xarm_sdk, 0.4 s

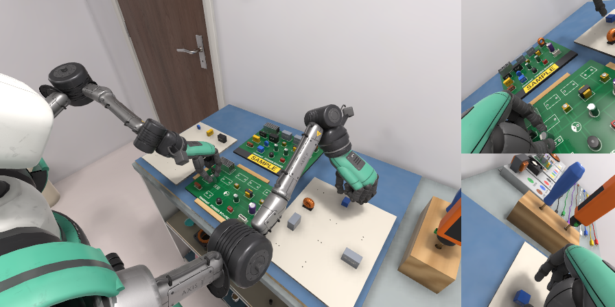R 666 -351 66, -1 0 -100, -1 -100 0, 21, tips 15 21 124, 15 71 125, 7 44 74, -10 40 66, -21 39 59. L 488 -21 73, 5 -10 -99, -99 13 -6, 2, tips 23 -34 125, 21 -59 125, 6 -44 74, -10 -40 66, -21 -39 59. Base. Camera 216 -425 551, 51 57 -64, 69 -72 -10
right.set_servo_cartesian([665.9, -350.9, 66.3, -179.8, 0.7, -0.7])
right.set_gripper_position(188)
right.move_thumb(15.2, 21.3, 124.3)
right.move_index(15.3, 71.4, 125.5)
right.move_middle(6.7, 43.6, 74.0)
right.move_ring(-9.8, 39.9, 65.9)
right.move_little(-21.3, 39.2, 59.4)
left.set_servo_cartesian([487.9, -20.9, 72.9, -176.7, -5.3, -97.6])
left.set_gripper_position(21)
left.move_thumb(22.7, -34.1, 125.5)
left.move_index(20.6, -59.0, 125.4)
left.move_middle(6.5, -43.9, 74.2)
left.move_ring(-10.0, -39.7, 65.9)
left.move_little(-21.1, -39.5, 59.3)
base.move(0.0, 0.0, 0.0)

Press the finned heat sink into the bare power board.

right.set_servo_cartesian([665.7, -351.3, 65.9, -179.7, 0.7, -0.7])
right.move_thumb(15.2, 21.6, 124.3)
right.move_index(15.2, 71.3, 125.5)
right.move_middle(6.7, 43.6, 74.1)
right.move_ring(-9.9, 40.2, 65.4)
right.move_little(-20.7, 39.3, 59.0)
left.set_servo_cartesian([492.2, -63.4, 54.5, -175.1, -0.7, -80.8])
left.set_gripper_position(1)
left.move_thumb(22.9, -39.4, 124.3)
left.move_index(20.2, -54.2, 123.8)
left.move_middle(6.5, -43.8, 74.2)
left.move_ring(-9.9, -40.3, 65.5)
left.move_little(-20.8, -39.6, 58.6)
base.move(0.0, -0.1, 0.0)
